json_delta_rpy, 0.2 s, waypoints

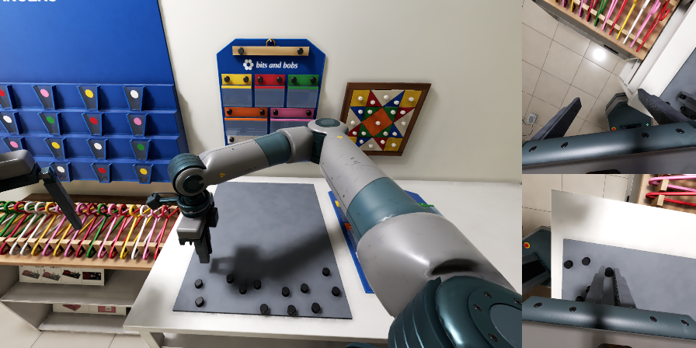R 505 -133 854, 1 0 -100, 80 -60 0, 18. L 608 157 1018, 0 0 -100, 0 -100 0, 128. Base. Head -35 33. Camera 129 -50 1346, 68 -48 -55, -57 -82 0

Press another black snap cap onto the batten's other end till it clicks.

{"right": {"position": {"x": -12.0, "y": -68.2, "z": 16.9}, "rotation": {"roll": -0.2, "pitch": 0.3, "yaw": 0.0}, "grip": 0.00}, "left": {"position": {"x": -0.1, "y": -0.4, "z": 0.1}, "rotation": {"roll": 0.0, "pitch": -0.1, "yaw": 0.0}}, "head": {"pan": 0.1, "tilt": 0.1}}
